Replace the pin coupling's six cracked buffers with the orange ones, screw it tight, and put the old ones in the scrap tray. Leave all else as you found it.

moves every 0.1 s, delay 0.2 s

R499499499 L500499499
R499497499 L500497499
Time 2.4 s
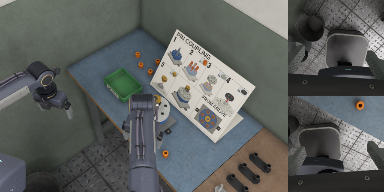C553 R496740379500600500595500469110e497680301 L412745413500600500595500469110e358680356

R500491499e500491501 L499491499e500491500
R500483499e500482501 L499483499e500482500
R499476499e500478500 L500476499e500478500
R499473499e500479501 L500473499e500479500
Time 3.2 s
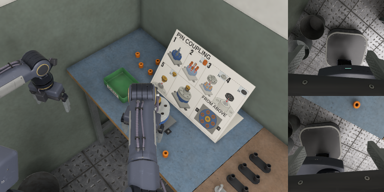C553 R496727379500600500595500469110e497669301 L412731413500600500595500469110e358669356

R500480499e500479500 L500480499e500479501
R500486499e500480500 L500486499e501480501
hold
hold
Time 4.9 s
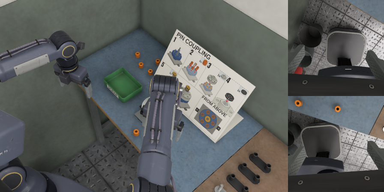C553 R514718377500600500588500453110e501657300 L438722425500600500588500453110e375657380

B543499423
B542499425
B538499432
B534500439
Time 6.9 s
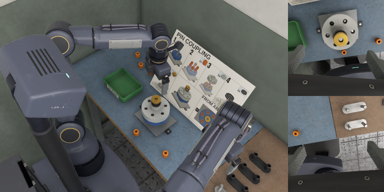C553 R553718351500600500557500418110e504657289 L510725434500600500531500405110e433658424

L499507498500548500461
L499507498500549500500
L499507498500549500500
L499507498500548499500
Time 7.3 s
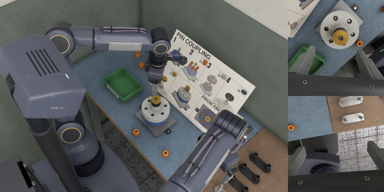C553 R550718347500600500557500418110e501658286 L510728433500600500460500408070e433658425

L499507498500548499500
L499507498500549500500
L500507498500548500500
L500507498500550500500
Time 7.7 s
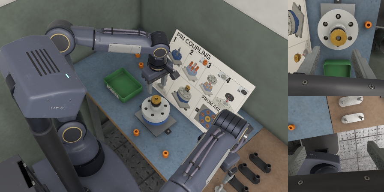C553 R550718347500600500557500418110e501658286 L510732433500600500410500457056e433659427

L499507497500549500500
L499507497500548500500
L499507498500548500500
L499507498500548500500
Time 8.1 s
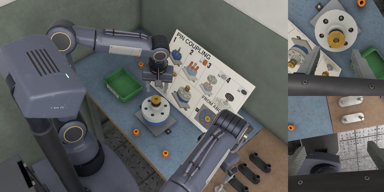C553 R550718347500600500557500418110e501658286 L510735432500600500402500520056e434660428

L499507498500547500500
L499508497500542500500
L499508498500534499500
L499505498500520499500
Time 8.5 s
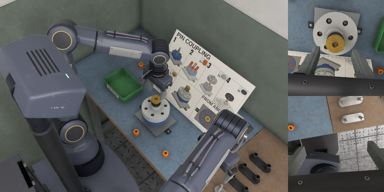C553 R550718347500600500557500418110e501658286 L510738431500600500439500579056e434661431

L499501499500507500500
hold
hold
hold
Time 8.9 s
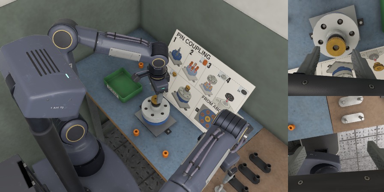C553 R550718347500600500557500418110e501658286 L510740431500600500468500595056e434661432

hold
R499499499 L498499499
R498498499
hold
hold
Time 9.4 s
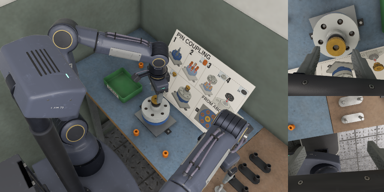C553 R550718347500600500557500418110e501658286 L510740431500600500467500595056e434661432

hold
L499510500
L499520500
L499521500
L499516500
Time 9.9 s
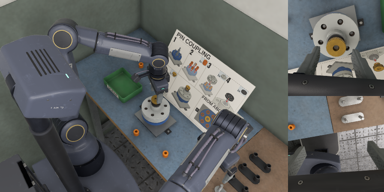C553 R550718347500600500557500418110e501658286 L510742431500600500467500595056e435661432

R499500499 L499510499
hold
hold
L499499500500500500469
